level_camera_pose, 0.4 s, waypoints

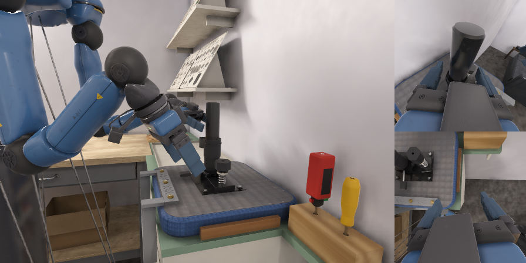R -23 148 468, 47 85 24, 46 0 -89, 94. L 42 118 798, 71 34 -61, -65 0 -76, 80. Base. Camera 368, 0 17 98, 100 -1 0
R494537367547585524546500411094 L510530449571534439435500424080 B500500500

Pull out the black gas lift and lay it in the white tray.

R495537367547585524546500411094 L515532446571535439435500424080
